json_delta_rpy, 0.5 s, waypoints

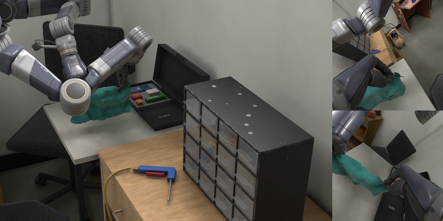R 499 -74 147, 0 0 -100, -28 96 0, 0, tips 13 48 123, 24 47 125, 6 62 124, -10 43 56, -22 42 51. L 319 -126 148, 1 -2 -100, -29 96 -2, 0, tips 15 -37 125, 23 -49 125, 6 -48 126, -10 -43 56, -22 -42 51. Base. Camera 314 -1838 996, 17 86 -48, 98 -19 0

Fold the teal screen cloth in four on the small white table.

{"right": {"position": {"x": -0.1, "y": 0.1, "z": 0.1}, "thumb": {"thumb_x": 2.9, "thumb_y": 5.3, "thumb_z": -1.7}, "index": {"index_x": -1.9, "index_y": -4.9, "index_z": -2.0}, "middle": {"middle_x": 0.6, "middle_y": -1.2, "middle_z": 0.0}, "ring": {"ring_x": -0.1, "ring_y": 0.2, "ring_z": -0.2}, "little": {"little_x": 0.7, "little_y": -0.9, "little_z": 0.7}}, "left": {"position": {"x": 0.0, "y": 1.5, "z": -0.7}, "rotation": {"roll": -12.8, "pitch": -10.0, "yaw": 7.8}, "thumb": {"thumb_x": 1.0, "thumb_y": -13.5, "thumb_z": -4.4}, "index": {"index_x": -0.6, "index_y": 3.7, "index_z": -1.2}, "middle": {"middle_x": -0.7, "middle_y": 6.2, "middle_z": -3.5}, "ring": {"ring_x": -0.2, "ring_y": -0.1, "ring_z": -0.2}, "little": {"little_x": 0.4, "little_y": 0.2, "little_z": 0.2}}, "base": {"forward": 0.0, "left": -0.2, "turn_left": 0.0}}
